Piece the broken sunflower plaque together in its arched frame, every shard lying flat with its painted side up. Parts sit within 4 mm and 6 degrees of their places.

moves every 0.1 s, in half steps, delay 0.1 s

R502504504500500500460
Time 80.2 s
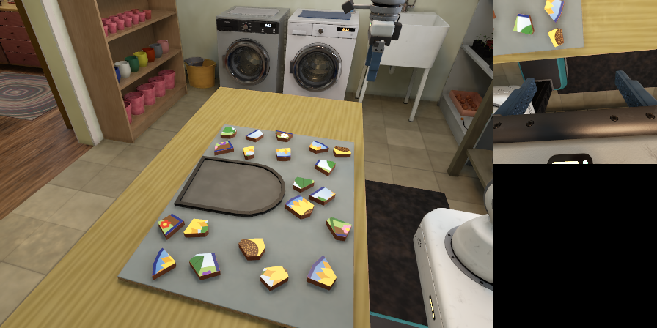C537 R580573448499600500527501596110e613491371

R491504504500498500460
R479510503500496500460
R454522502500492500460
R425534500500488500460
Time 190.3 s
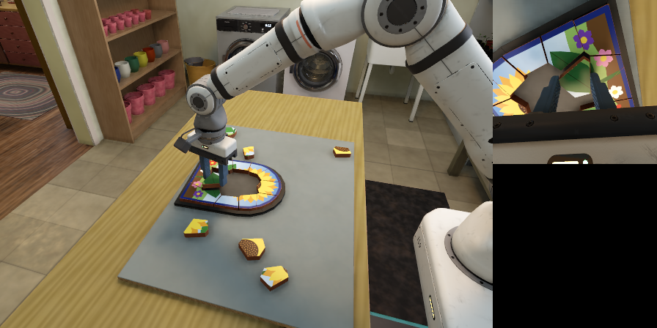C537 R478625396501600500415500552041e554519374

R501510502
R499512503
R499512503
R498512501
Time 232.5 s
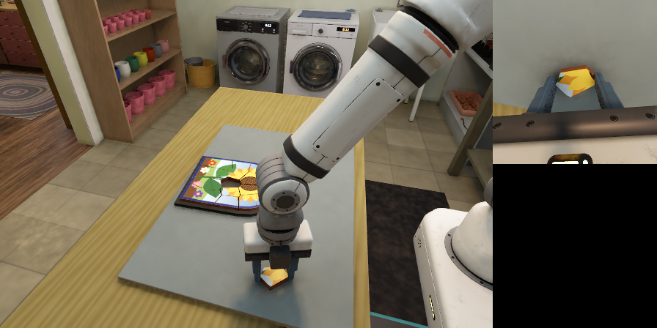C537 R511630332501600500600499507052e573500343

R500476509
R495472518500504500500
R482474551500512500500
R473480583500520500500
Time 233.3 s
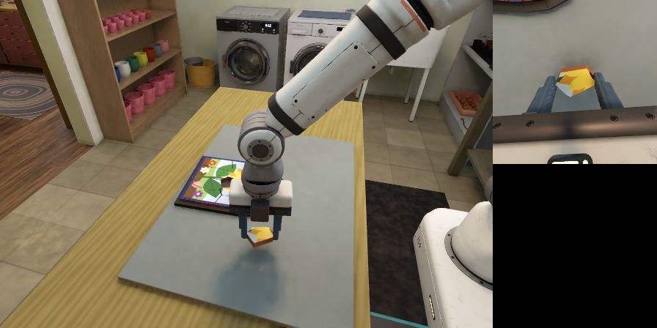C537 R504621353501600500600499490052e574500352

R465504605500524500500
R463506604500524500500
R464508603500524500500
R464510603503524501500
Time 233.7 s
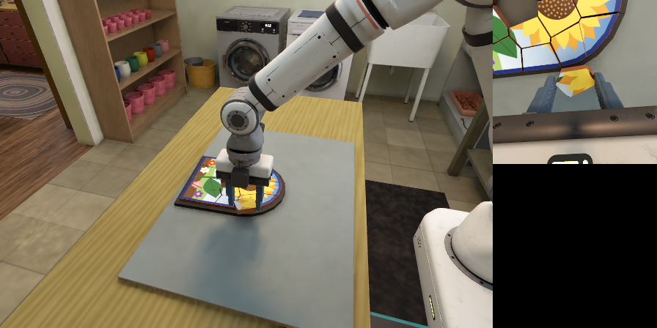C537 R495622377501600499596499471052e566506365

R466512598503522501500
R470512587500520500500
R479512563500514500500
R487510539500508500500
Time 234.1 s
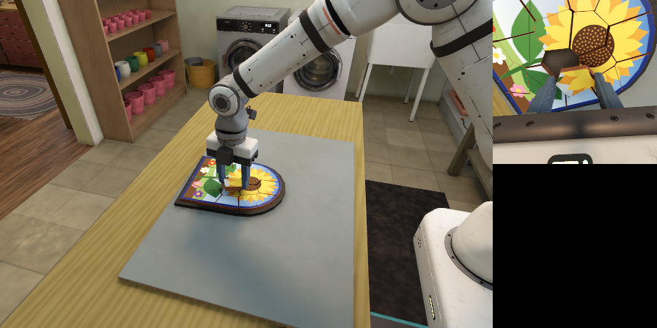C537 R488624396501600499590499456052e560513373

R495506518
hold
hold
hold
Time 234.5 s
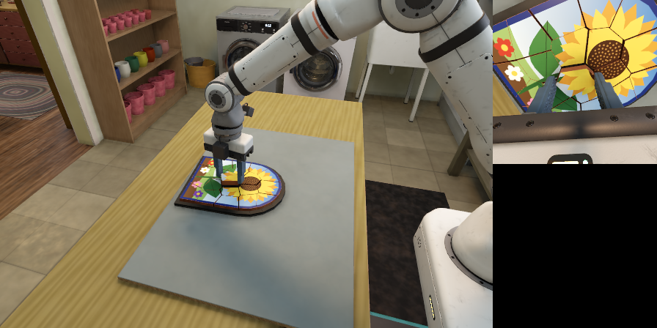C537 R487625399501600499589499454052e559514375

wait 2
R500506500
R500508500
R500510500
R500512500
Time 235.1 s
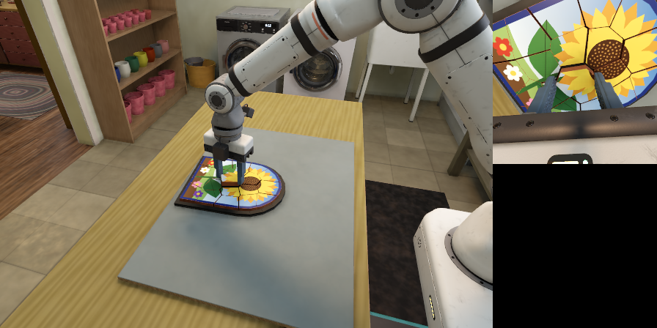C537 R487625399501600499589499454052e559515375

R501512502
R499512503
R499508503
R501506502
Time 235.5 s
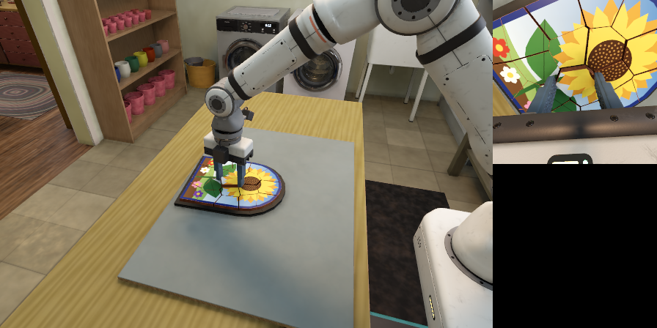C537 R487627399501600499589499454052e558515375

hold
hold
hold
R499502503500500500510
R499502503500500500506
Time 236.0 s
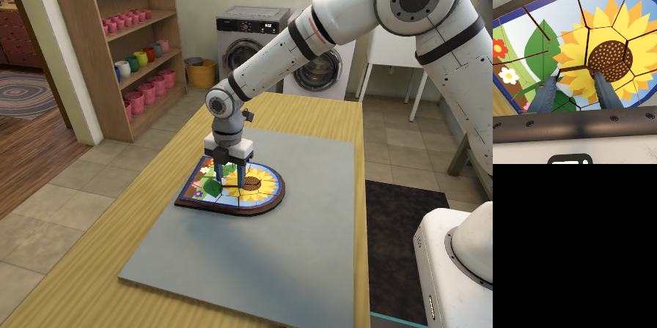C537 R487628399501600499589499454052e558516375

hold
hold
R501498502
R501490502
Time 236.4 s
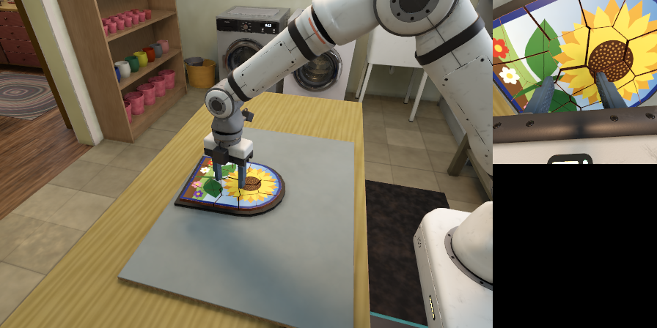C537 R487628399501600499589499454058e558515375

R501480502
R500474500
R499458494500500500540
R497430484500500500540
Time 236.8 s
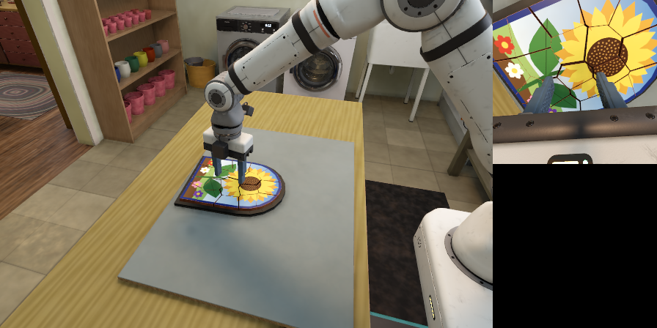C537 R487621398501600500589499454058e560513373

R494404472500500500540
R488390461500500500540
R486390456500500500534
R486396451
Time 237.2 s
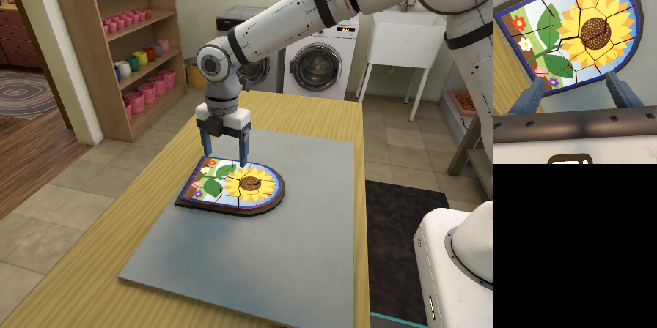C537 R485602391500600500589500454090e566508369

R488416459500500500500
R492446473
R496474486
R498492496
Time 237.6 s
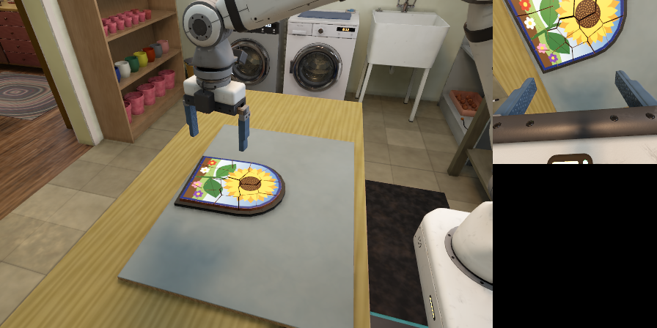C537 R482586383500600500589500454110e570503363

hold
hold
hold
hold
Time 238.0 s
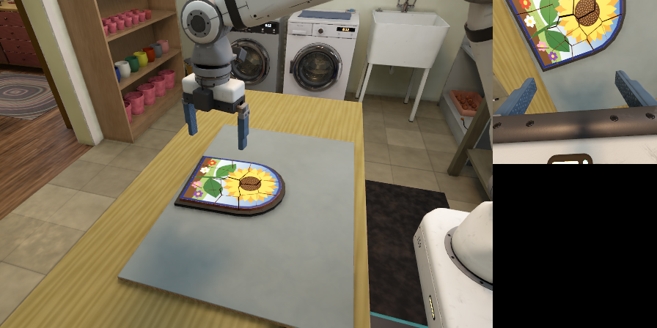C537 R482585383500600500589500454110e570503363

hold
hold
hold
hold
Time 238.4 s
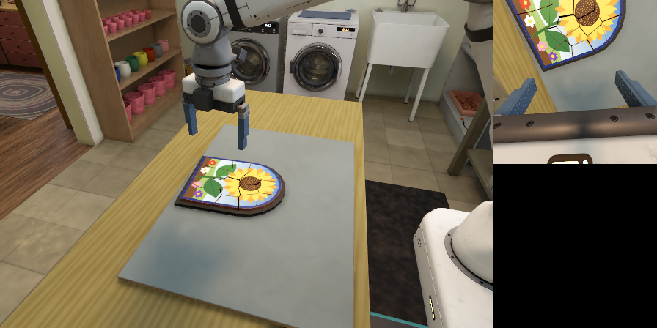C537 R482585383500600500589500454110e570503363

done
